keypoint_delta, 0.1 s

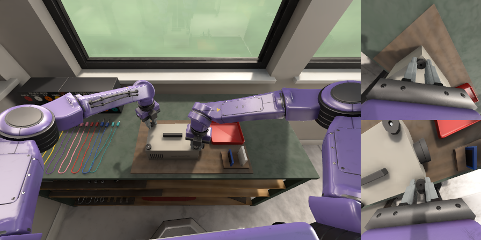R 71 596 328, 0 100 0, 98 0 -21, 24. L -142 595 449, 0 100 0, 73 0 68, 24. Base. Head -6 52. Camera 726, 0 78 62, 100 0 0

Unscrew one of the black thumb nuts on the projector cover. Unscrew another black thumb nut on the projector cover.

R500500500510501477490501524 L500500500475501506524501495
